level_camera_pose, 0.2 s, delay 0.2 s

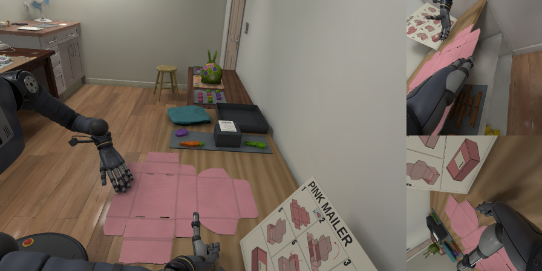R 55 549 448, 12 -9 99, 47 88 2, 96, tips 15 -21 118, 21 111 121, 4 112 122, -12 111 119, -28 108 100. L -301 670 751, 9 99 -11, -61 14 78, 30, tips 55 -104 75, 26 -143 97, 4 -154 102, -18 -145 97, -40 -123 85. Base. Camera 1428, 4 50 87, 100 -8 0
R514637362512491599547588502096t500500500i500500500m500500500r500500500l500500500 L425667438509599489439514578030t500500500i500500500m500500500r500500500l500500500 B500500500

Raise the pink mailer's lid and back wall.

R514640364512491599547588502091t500511505i500482505m500480504r500480502l501486508 L425673438509599489439514578029t501500500r500499500
